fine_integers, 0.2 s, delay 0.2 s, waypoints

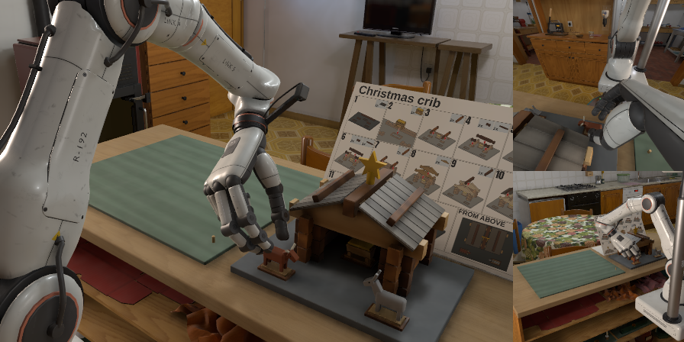R 470 -39 82, -3 -55 -84, -100 5 0, 31, tips 21 40 177, 33 92 179, 9 92 179, -14 57 94, -30 56 84. Base. Camera -101 -455 502, 72 57 -39, 62 -78 1
46989,-3923,8184,18435,-19305,5477,3097,2097,4007,17685,3324,9242,17859,878,9227,17854,-1387,5674,9355,-3048,5592,8448,0,0,0

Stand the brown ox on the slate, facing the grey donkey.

46194,-3972,11549,18390,-19276,5485,4171,2097,3307,17685,3324,9942,17859,878,9927,17854,-1394,5664,9416,-2973,5595,8379,5,-2,-3
